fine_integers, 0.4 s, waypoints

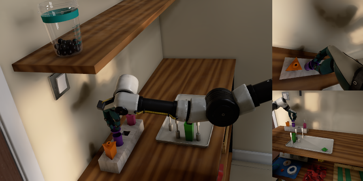R 719 -209 139, -1 -1 -100, 83 -56 -1, 8, tips 14 35 124, 24 57 126, 6 60 125, -10 43 56, -22 42 51. Base. Camera 330 637 758, 28 -84 -46, -96 -25 -14
71920,-20940,13896,27701,14806,-200,821,1398,3526,12427,2352,5708,12550,643,5986,12483,-992,4317,5566,-2183,4203,5074,0,0,0

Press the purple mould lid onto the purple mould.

71895,-20920,12795,27656,14781,-112,0,1898,5126,11827,2143,4731,12170,617,5306,12196,-1004,4344,5555,-2144,4203,5068,4,9,0
